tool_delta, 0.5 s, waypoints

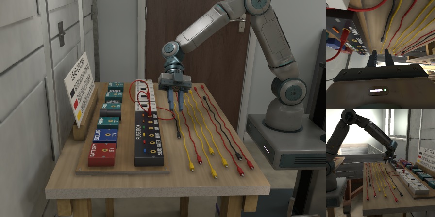R 58 401 1052, 6 69 -72, 97 14 21, 22. Base. Camera 1266, 1 36 93, 100 -3 0

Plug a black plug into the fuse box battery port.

R520510523503483522500 B500500500
